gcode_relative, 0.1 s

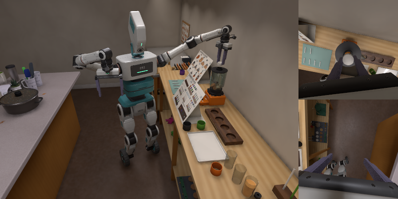R 430 -360 361, 0 0 -100, -42 -91 0, 128. L 423 594 392, -1 0 -100, 100 -5 -1, 44. Base. Camera 1459 -620 932, -76 39 -51, 47 88 -2

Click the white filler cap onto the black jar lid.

T2 G91 G1 X0.0 Y0.0 Z0.0 A0.0 B0.0 C0.0 S33.9
